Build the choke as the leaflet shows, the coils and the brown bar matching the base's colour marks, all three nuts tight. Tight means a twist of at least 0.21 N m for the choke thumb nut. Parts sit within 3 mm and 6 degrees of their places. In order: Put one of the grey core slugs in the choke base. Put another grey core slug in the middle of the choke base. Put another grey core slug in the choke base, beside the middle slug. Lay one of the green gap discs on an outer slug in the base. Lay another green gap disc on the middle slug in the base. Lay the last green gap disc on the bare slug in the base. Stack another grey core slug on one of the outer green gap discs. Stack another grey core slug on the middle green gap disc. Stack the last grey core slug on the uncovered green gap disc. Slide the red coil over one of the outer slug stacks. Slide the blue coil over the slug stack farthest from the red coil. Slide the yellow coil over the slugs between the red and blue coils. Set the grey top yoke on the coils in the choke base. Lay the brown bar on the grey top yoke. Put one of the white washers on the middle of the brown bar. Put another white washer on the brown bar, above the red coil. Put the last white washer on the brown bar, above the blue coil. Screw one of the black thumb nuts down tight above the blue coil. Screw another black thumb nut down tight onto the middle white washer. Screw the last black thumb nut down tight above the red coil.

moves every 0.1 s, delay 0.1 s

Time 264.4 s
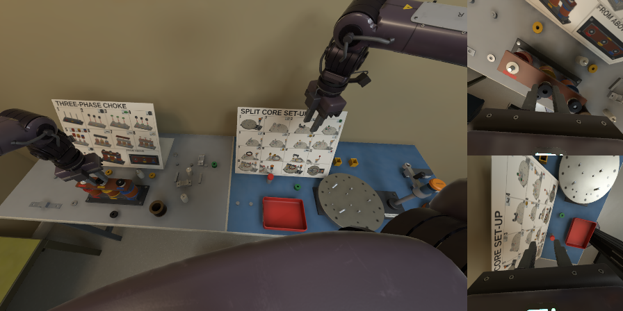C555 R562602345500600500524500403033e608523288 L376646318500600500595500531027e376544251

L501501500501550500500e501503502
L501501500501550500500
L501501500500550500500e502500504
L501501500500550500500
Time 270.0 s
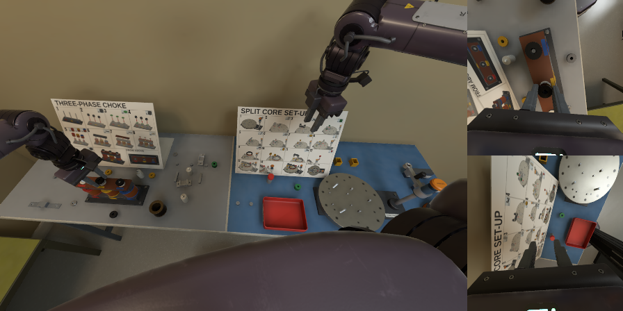C556 R562601345500600500524500403033e608523287 L376646318500600500460500408026e375556247

L501500499500550500500
L501500499500550500500e502492504
L501500499500551500500
L501500499500551500500
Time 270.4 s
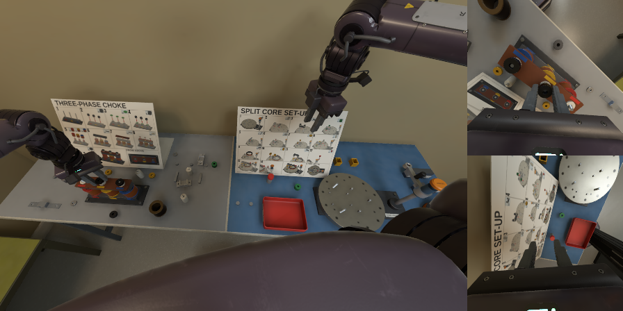C556 R562601345500600500524500403033e608523288 L376646318500600500410500457026e375553248

L501500499500550500500
L501500499500550500500
L500500499500551500500
L500500499500551500500e503492506
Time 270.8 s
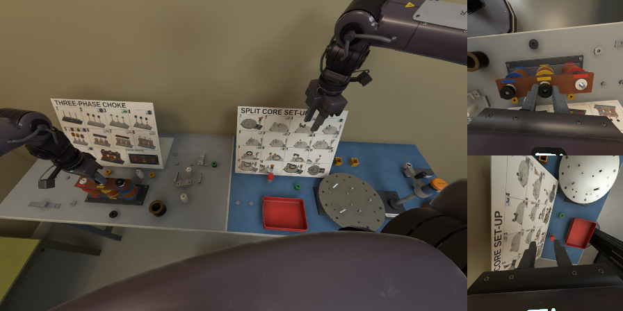C556 R562601345500600500524500403033e608523288 L376646318500600500406500533026e375551248

L500500499500550500500
L500500499500550500500
L500500499500551500500
L500500499500551500500
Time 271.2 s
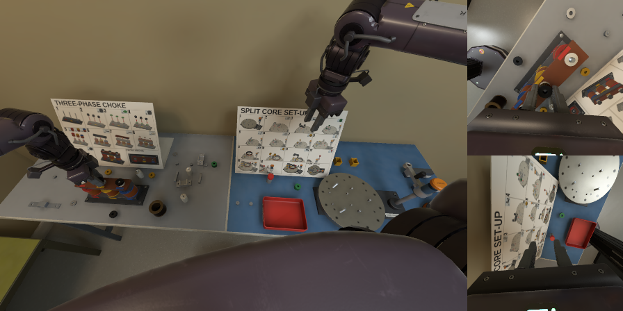C556 R562601345500600500524500403033e608523288 L376646318500600500457500590026e375548249

L500500499500550500500e503493506
L500500499500550500500
L500500499500551500500
L500500499500551500500
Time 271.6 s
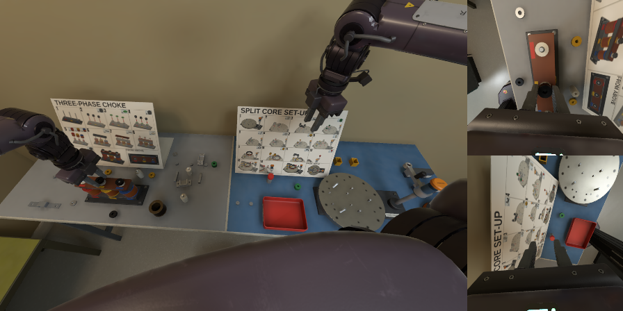C556 R562601345500600500524500403033e608523288 L376646318500600500533500594026e376545250

L500500499500550500500
L500500499500550500500e501501503
L500500499500551500500
L500500500500551500500
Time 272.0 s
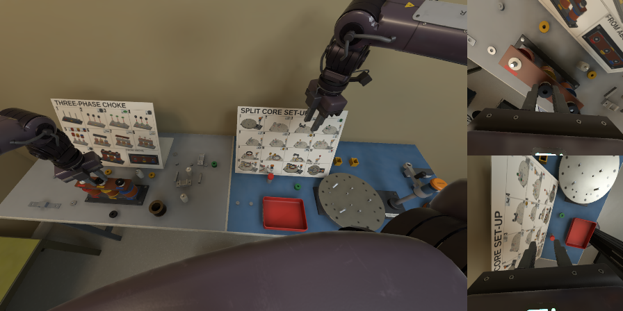C556 R562601345500600500524500403033e608523288 L376646318500600500590500544026e376544251

L500500500500550500500e502502504
L500500500500550500500
L501500500500551500500e501503503
L501500500500551500500
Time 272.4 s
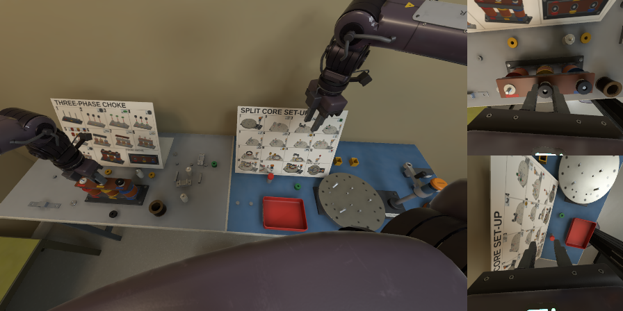C556 R562601345500600500524500403033e608523288 L375646318500600500595500468026e376543251

L501500499500550500500e500502501
L501500499500551500500
L501500499500551500500
L501500499500547500510
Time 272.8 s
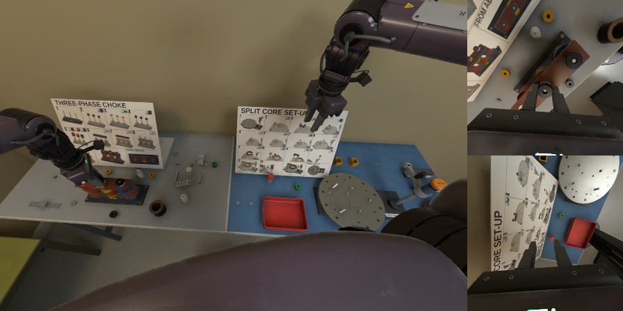C556 R562601345500600500524500403033e608523288 L376646318500600500544500410026e377543251

L501500499500529500509
L501500499500510499500
L501500499500502500500
hold
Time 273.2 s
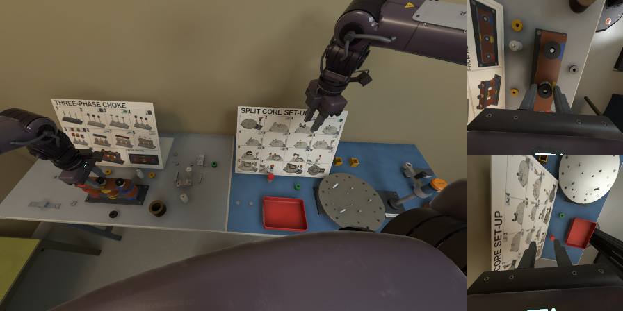C556 R562601345500600500524500403033e608523288 L376646318500600500499500400036e377542251

hold
hold
hold
hold
L500499499500478500500
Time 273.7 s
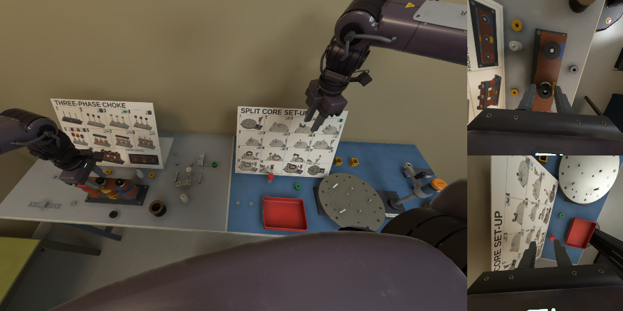C556 R562601345500600500524500403033e608523287 L376646318500600500499500400035e377542251

L500499499500457500500
L500500498500450500500
L501500499500449500500
L500499498500450500500
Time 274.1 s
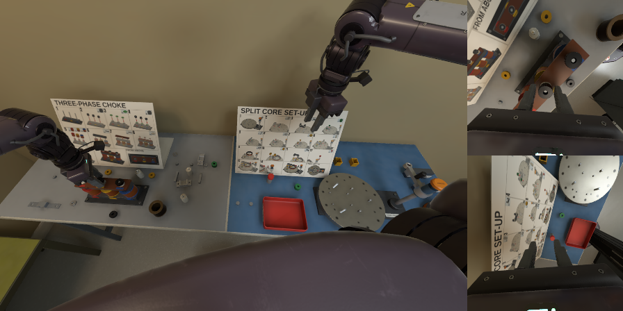C556 R562601345500600500524500403033e608523287 L376646318500600500558500419035e376544250

L500499498501450500500
L501499499501449500500e499505500
L501499499500449500500
L500499499500450500500
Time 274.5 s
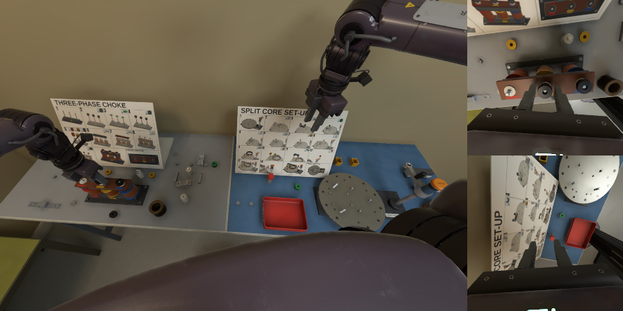C556 R562601345500600500524500403033e608523287 L376646318500600500599500483035e375547249

L500500498500450500500
L500500499500450500500
L501499499500449500500
L501499499500449500500
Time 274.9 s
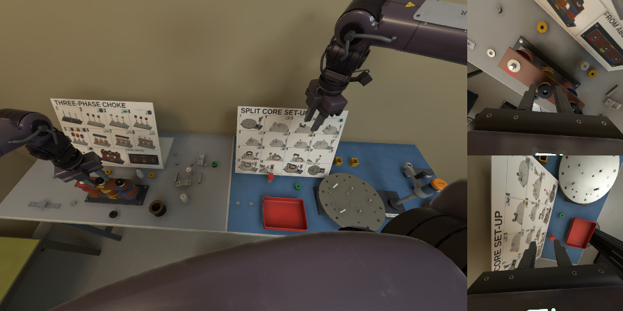C556 R562601345500600500524500403033e608523287 L376646318500600500587500549035e375551248

L501499499500450500500e502502503
L500499499500450500500
L500499499500450500500
L500500498500449500500e501504504
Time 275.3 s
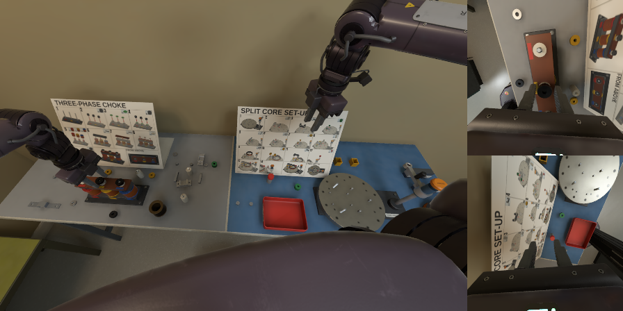C556 R562601345500600500524500403033e608523287 L376646318500600500518500598035e375553248

L501499499500449500500
L501499499500450500500e502501502
L500500498500450500500e502497503
L500499499500450500500
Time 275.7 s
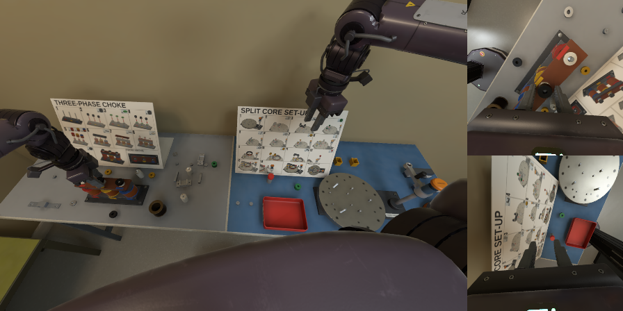C556 R562601345500600500524500403033e608523287 L376646318500600500443500582035e375554247

L501499499500450500500
L501500498500449500500e501500505
L501499499500449500500
L500498500500450500500e502502505
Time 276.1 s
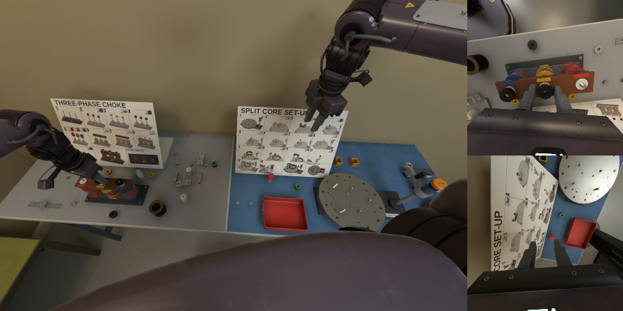C556 R562600345500600500524500403033e608523287 L376646318500600500402500518035e375553247

L500499498500450500500e502497503
L501500498500449500500
L501499499500449500500
L500500499500450500500e502505503
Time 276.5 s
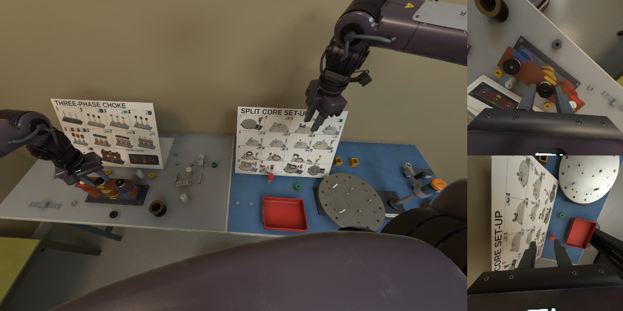C556 R562601345500600500524500403033e608523287 L376646318500600500412500452035e375554248

L500499499500453500477
L501499499500471500500
L501500498500490500500
L501499499501498500500
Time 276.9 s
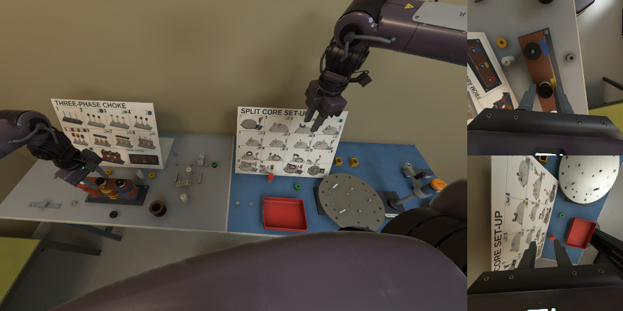C556 R562601345500600500524500403033e608523287 L376647318500600499458500409035e375556247

hold
hold
hold
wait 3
L500499499500522500500
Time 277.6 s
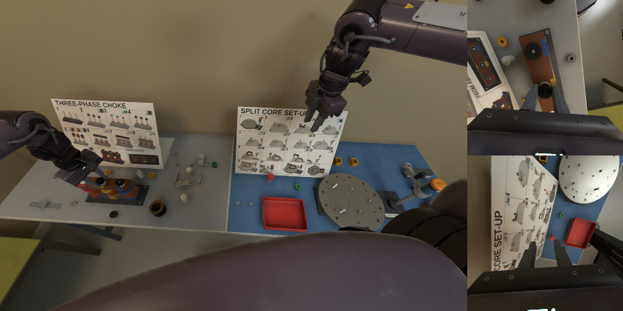C556 R562601345500600500524500403033e608523288 L376647318500600500460500408026e375556247

L500499499500544500500
L500499499500550500500e502492505
L500499499500550500500
L500499499500550500500
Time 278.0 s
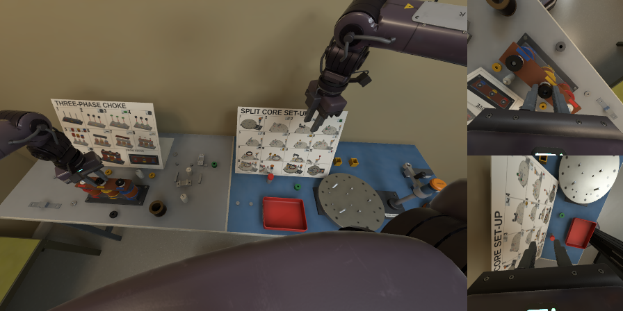C556 R562601345500600500524500403033e608523288 L376647318500600500414500449026e375554248

L501499499500550500500
L501499499500550500500
L501499499500551500500e502494506
L501499499500551500500
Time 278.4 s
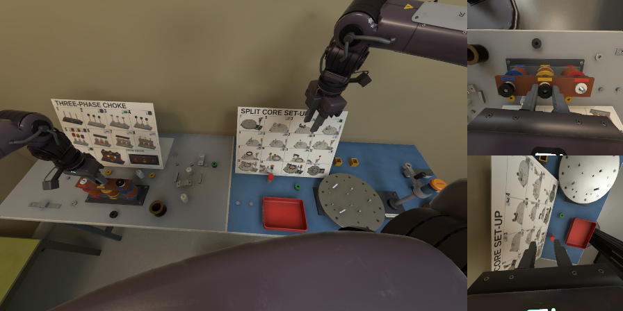C556 R562601345500600500524500403033e608523288 L376647318500600500403500524026e375552248

L501499499500551500500
L501499499500550500500e502492506
L501499499500550500500
L501499499500551500500
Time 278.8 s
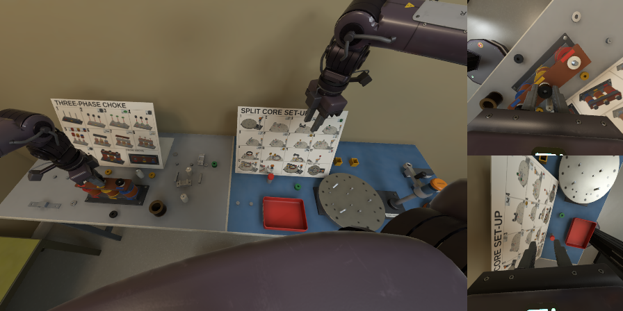C556 R562601345500600500524500403033e608523288 L376646318500600500440500580026e376548249

L501499499500551500500
L501499499500550500500
L501499499500550500500e504491507
L501499499500551500500
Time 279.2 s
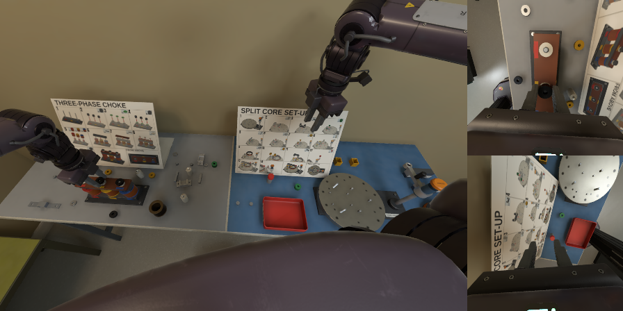C556 R562601345500600500524500403033e608523288 L376646318500600500524500597026e376546250

L501499499500551500500e502498504
L501499499500550500500
L501499499500550500500e501502503
L501499499500551500500
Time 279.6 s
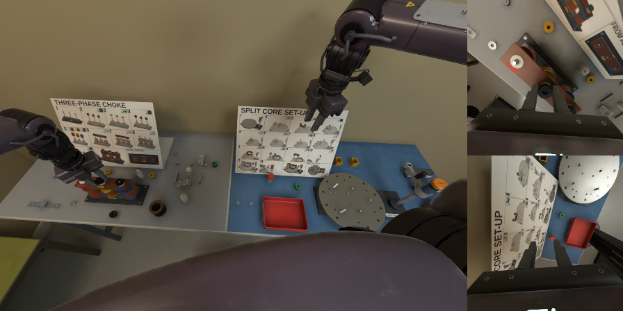C556 R562601345500600500524500403033e608523287 L376646318500600500585500552026e377543250

L501499499500550500500e501502503
L500499499500550500500
L500499499500550500500e502500504
L500499499500551500500
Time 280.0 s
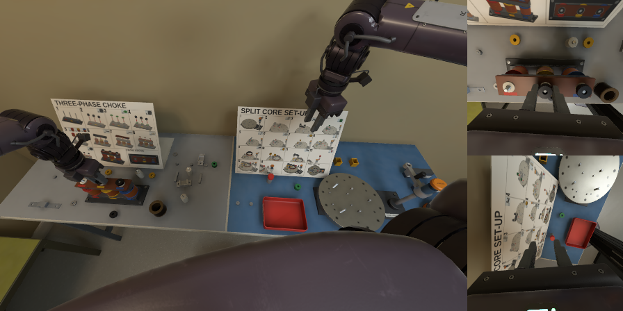C556 R562601345500600500524500403033e608523288 L376647318500600500597500477026e376544251

L501499499500551500500e501502503
L501499499500550500500
L500499499500550500500
L500499499500551500500
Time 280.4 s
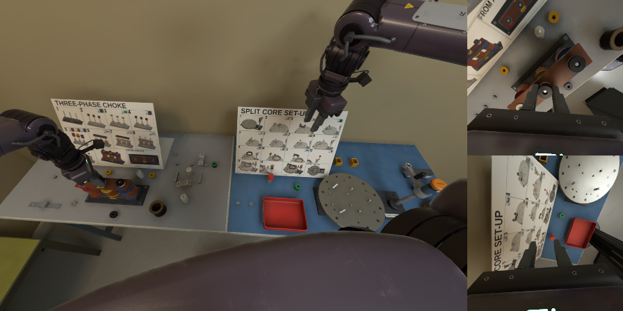C556 R562601345500600500524500403033e608523288 L376647318500600500553500415026e377544251

L500499499500547500510
L500499499500529500508
L500499499500511500500
hold
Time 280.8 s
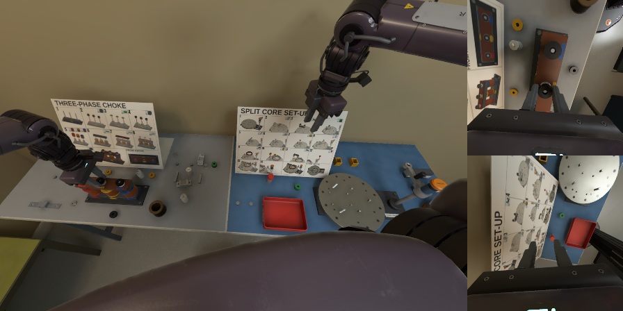C556 R562601345500600500524500403033e608523288 L376647318500600500500500400026e377541252

hold
hold
hold
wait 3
L501499499500478500500
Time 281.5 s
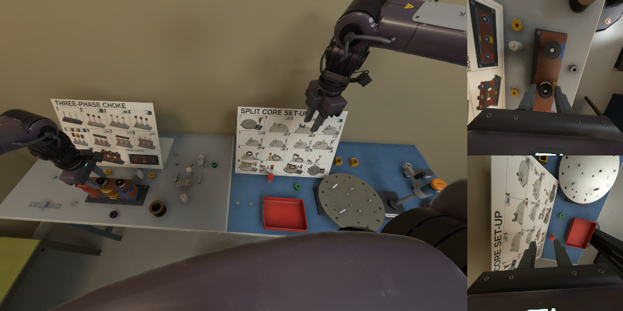C556 R562601345500600500524500403033e608523287 L376647318500600500499500400034e377541252

L501499499500456500500
L500500498500450500500
L500500498500450500500
L500499499500450500500
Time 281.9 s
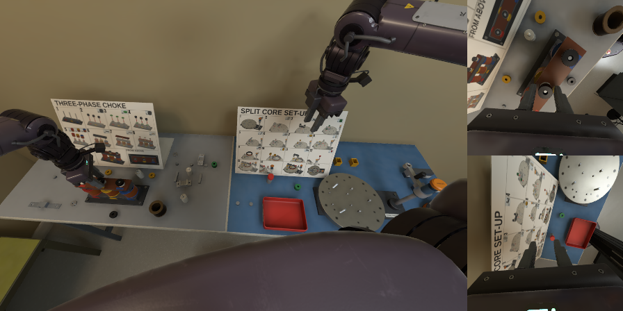C556 R562601345500600500524500403033e608523287 L376647318500600500541500409034e376544251

L500499499500450500500
L500499499500449501500
L501499498500449500500
L501499499501450500500
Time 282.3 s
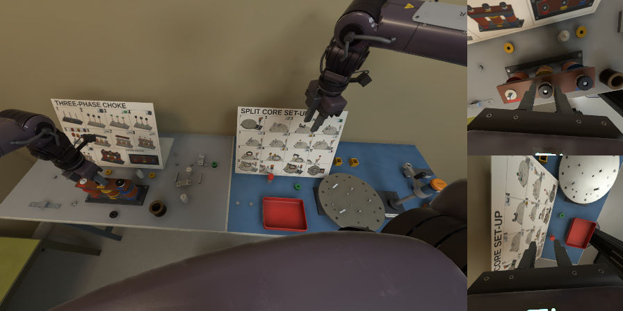C556 R562601345500600500524500403033e608523287 L375647318500600500596500473034e376548250

L500499499500450500500
L501500498500450500500e501503503
L501500499500450500500
L501499499500449500500
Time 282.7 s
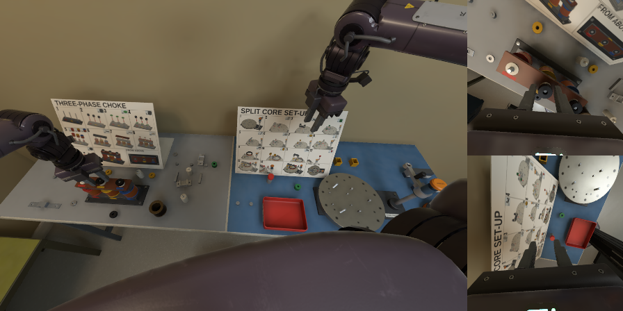C556 R562601345500600500524500403033e608523287 L376647318500600500587500549034e375550248

L500499498500449500500
L500499499500450500500
L500499499500450500500
L501499499500450500500
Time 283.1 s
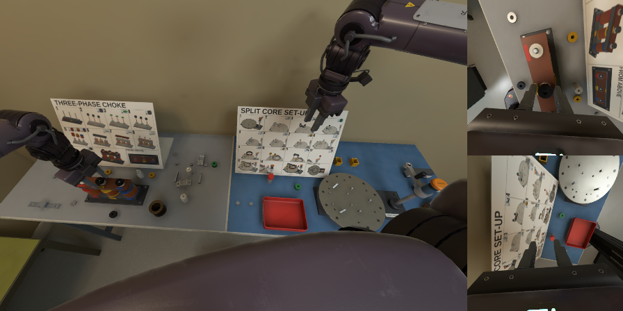C556 R562601345500600500524500403033e608523287 L376646318500600500536500593034e375553247

L501499499500450500500e502499504
L500500499500449500500
L501499499500449500500
L501500498500450500500e501499506
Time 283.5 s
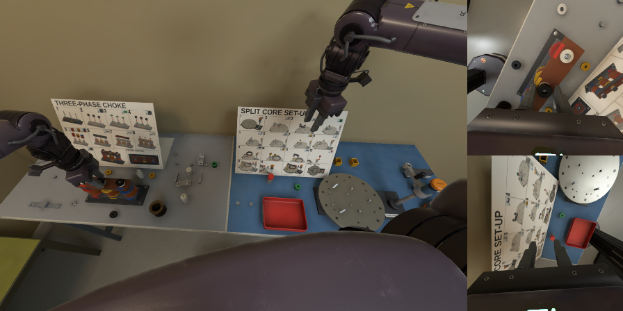C556 R562601345500600500524500403033e608523287 L376647318500600501452500587034e375554247

L500499499500450500500
L500498499500449500500
L501499498500449500500e502498505
L500500499500450500500
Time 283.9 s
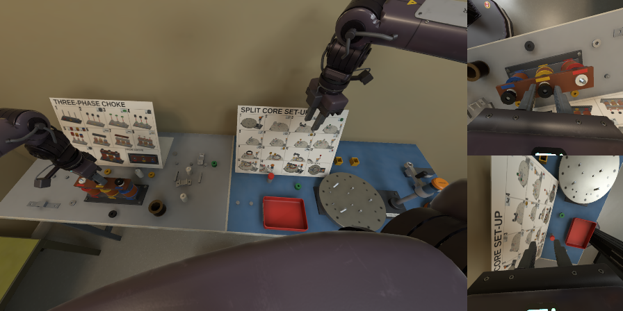C556 R562600345500600500524500403033e608523287 L376645318500600500404500528034e375554247

L500499499500450500500
L501500498500449500500e502499504
L501499499501450500500
L501499499501450500500
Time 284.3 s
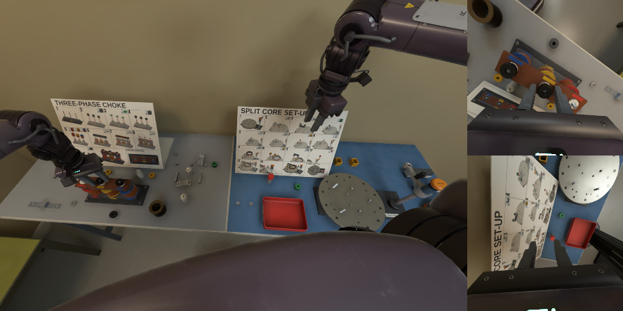C556 R562601345500600500524500403033e608523287 L376647318500600500412499452034e375554248

L500500498500453499477
L500499499500470499500
L501499499500489500500
hold
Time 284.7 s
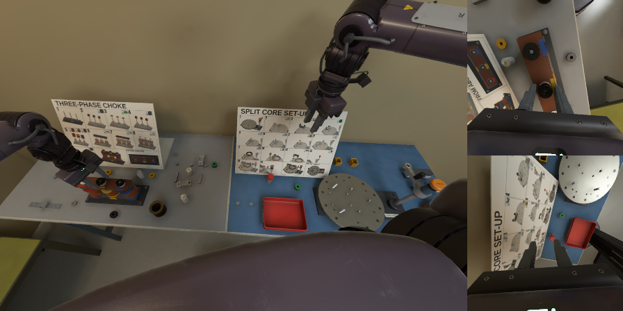C556 R562602345500600500524500403033e608523288 L375647318500600500456500410034e375557247

hold
hold
hold
hold
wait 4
